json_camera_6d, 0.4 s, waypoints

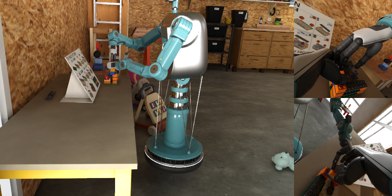R -250 -256 1883, -8 95 31, 5 31 -95, 46, tips 15 17 124, 21 77 125, 4 78 125. L -256 -228 1886, -7 11 99, 100 4 6, 26, tips 16 -27 124, 22 -68 125, 4 -69 125. Base. Camera 1223, 5 -95 -31
{"right": {"position": [-0.250, -0.256, 1.883], "rotation": [0.995, 0.058, 0.076, 0.054, 0.312, -0.949], "gripper": 0.046, "thumb": [0.015, 0.017, 0.124], "index": [0.021, 0.077, 0.125], "middle": [0.004, 0.078, 0.125]}, "left": {"position": [-0.256, -0.228, 1.886], "rotation": [0.029, -0.993, 0.115, 0.997, 0.037, 0.062], "gripper": 0.026, "thumb": [0.016, -0.027, 0.124], "index": [0.022, -0.068, 0.125], "middle": [0.004, -0.069, 0.125]}, "base": [0.000, 0.000, 0.000]}

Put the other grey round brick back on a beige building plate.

{"right": {"position": [-0.252, -0.256, 1.882], "rotation": [0.996, 0.061, 0.067, 0.045, 0.311, -0.949], "gripper": 0.040, "thumb": [0.015, 0.021, 0.124], "index": [0.021, 0.074, 0.125], "middle": [0.004, 0.075, 0.125]}, "left": {"position": [-0.256, -0.225, 1.887], "rotation": [0.025, -0.992, 0.120, 0.998, 0.033, 0.062], "gripper": 0.011, "thumb": [0.017, -0.050, 0.117], "index": [0.020, -0.053, 0.121], "middle": [0.004, -0.062, 0.123]}, "base": [0.000, 0.000, 0.000]}
